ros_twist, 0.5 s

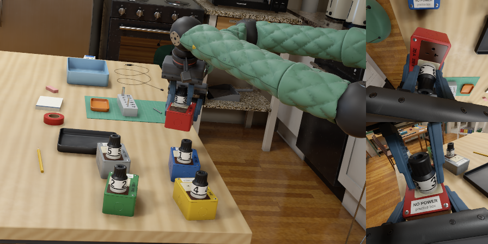R 826 -124 910, 38 82 -44, 91 -42 0, 70. L 835 -121 955, -15 -30 -94, 90 -44 0, 35. Camera 1356 1364 1442, -32 -89 -33, -95 29 14

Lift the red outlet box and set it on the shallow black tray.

right_twist: {linear: {x: 0.000, y: 0.001, z: 0.000}, angular: {x: 0.00, y: 0.00, z: 0.00}}
right_gripper: {position: 0.060}
left_twist: {linear: {x: 0.000, y: 0.001, z: 0.001}, angular: {x: 0.00, y: -0.01, z: 0.00}}
left_gripper: {position: 0.062}
